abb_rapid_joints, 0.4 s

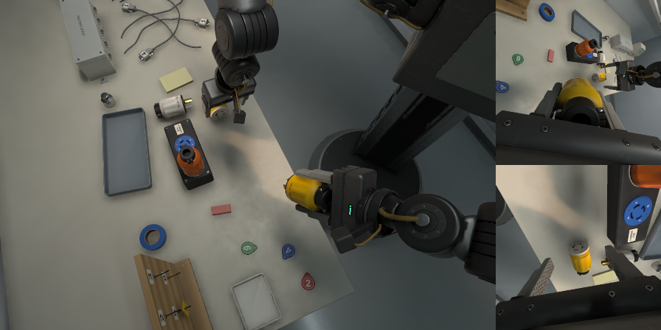R joints -31 128 10 127 -63 5 -91, 360 -514 119, -5 -24 -97, 82 -57 10, 86. L joints 85 -9 -61 69 -68 1 -62, 513 -245 245, -6 -77 -63, -71 -41 57, 54. Torso joints 663. Camera 698 -253 754, -33 -19 -93, -49 87 -1
T_ROB_R: MoveAbsJ [-30.9,128.2,9.7,127.1,-62.6,4.9,-91.4], vmax, fine, tool0;
T_ROB_R: g_MoveTo 86.1;
T_ROB_L: MoveAbsJ [85.2,-9.4,-61.0,69.1,-67.6,1.0,-62.4], vmax, fine, tool0;
T_ROB_L: g_MoveTo 53.6;
Set_torso [663.4];

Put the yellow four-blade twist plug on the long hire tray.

T_ROB_R: MoveAbsJ [-21.0,124.8,15.0,127.3,-57.6,13.2,-93.5], vmax, fine, tool0;
T_ROB_L: MoveAbsJ [81.2,-10.9,-58.1,62.9,-65.6,4.6,-57.5], vmax, fine, tool0;
T_ROB_L: g_MoveTo 43.9;
